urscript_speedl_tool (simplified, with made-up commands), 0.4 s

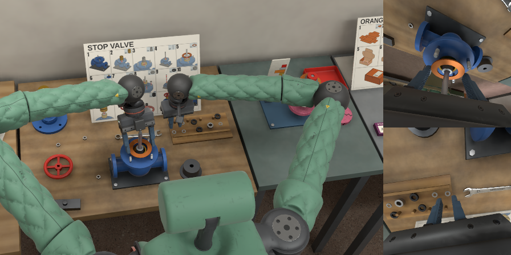R 93 1602 1252, 0 100 0, -96 0 -29, 23. L -28 1505 1076, 18 88 -43, 92 0 39, 76. Base. Camera 2437, 8 79 61, 100 -10 0

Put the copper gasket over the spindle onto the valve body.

right: speedl(in_tool([0.002, 0.001, 0.000, 0.00, 0.00, 0.00]), a=5)
right: rq_move(202)
left: speedl(in_tool([0.002, -0.002, 0.002, 0.00, 0.00, 0.00]), a=5)
left: rq_move(97)
set_base([0.000, 0.000, 0.000])
